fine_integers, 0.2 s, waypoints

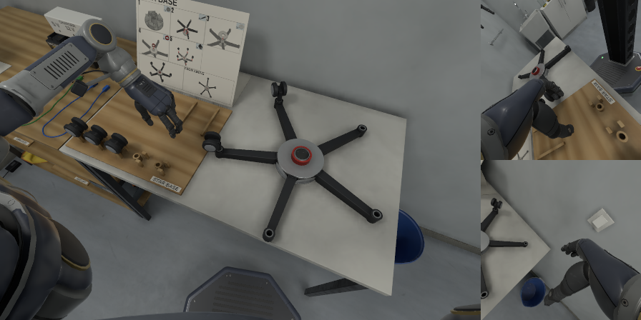R 463 -426 384, 0 0 -100, 100 0 0, 96, tips 15 -12 123, 21 106 124, 4 106 125, -13 107 122, -28 104 102. L 481 288 139, 0 0 -100, 29 96 0, 66, tips 15 -6 124, 24 -87 125, 6 -87 125, -10 -40 66, -22 -39 60. Base. Head 9 58. Camera 102 11 640, 52 8 -85, 16 -99 0
46312,-42615,38377,22187,22213,-49,9600,1495,-1205,12306,2110,10565,12424,396,10633,12532,-1253,10669,12162,-2814,10436,10222,48073,28845,13904,-4652,-31056,30,6582,1504,-636,12433,2390,-8721,12550,645,-8715,12497,-982,-4038,6571,-2161,-3918,5971,0,0,0,1579,10123

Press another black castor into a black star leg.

46309,-42627,38379,22193,22216,-64,9600,1492,-1200,12307,2112,10562,12425,393,10631,12533,-1256,10666,12164,-2816,10434,10224,47708,31091,13952,-421,-31393,31,6627,1509,-648,12436,2397,-8816,12543,642,-8720,12493,-985,-4023,6493,-2144,-3920,5981,5,5,1,1581,10122
